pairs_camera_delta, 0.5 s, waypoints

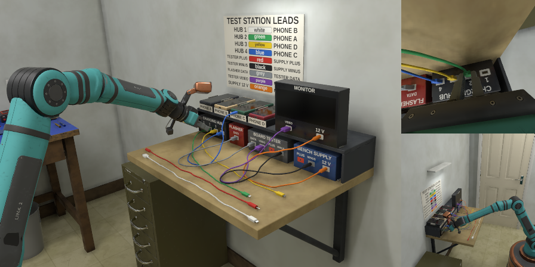R 16 -24 1570, 68 41 61, -57 -23 79, 15. Camera 535, -7 -94 -33

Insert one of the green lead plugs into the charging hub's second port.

position x=+9 y=-2 z=+7 rotation rx=+0.3 ry=+0.0 rz=-0.2 grip=-15
